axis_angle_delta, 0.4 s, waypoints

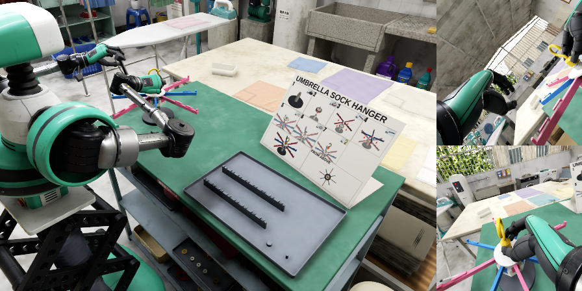R 552 133 1015, 56 56 -62, 78 -61 15, 18, tips 15 28 125, 24 60 125, 7 62 125, -10 43 56, -22 42 51. L 542 334 1073, 83 -18 -52, -42 41 -81, 18, tips 15 -30 125, 24 -63 125, 6 -63 125, -10 -40 66, -21 -39 60. Base. Camera -177 -811 1578, 62 50 -61, 63 -77 0

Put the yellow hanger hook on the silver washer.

right position: 0.0 0.0 -0.5; rotation: -0.02 0.03 -1.00 12.6; gripper: 0.3; thumb: 0.1 2.1 -0.7; index: -0.2 -0.8 -0.3; middle: -0.1 -1.1 -0.5; ring: 0.0 0.0 0.0; little: 0.1 -0.1 0.0
left position: 0.1 0.0 0.0; gripper: 1.8; thumb: 0.0 0.0 0.0; ring: 0.0 0.0 0.0; little: 0.0 0.0 0.0
base: 0.0 0.0 0.0
